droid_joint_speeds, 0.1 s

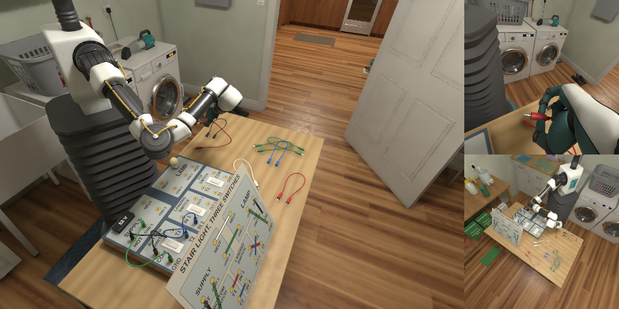R joints 9 61 112 107 -95 -33, 328 -314 174, -37 13 -92, 35 94 -1, 1, tips 18 35 106, 23 57 107, 6 45 62, -10 44 56, -22 42 51. Torso joints 446. Base. Camera -116 -1119 830, 44 59 -67, 81 -58 3

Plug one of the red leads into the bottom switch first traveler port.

[0.44, 0.33, 0.13, 0.40, -0.06, 0.30, 1.00, 0.005, 0.016, -0.010, 0.000, 0.000, 0.000, 0.000, 0.000, 0.000, 0.000, 0.000, 0.000, 0.000, 0.000, 0.000, 0.000, 0.000, 0.000, 0.00]
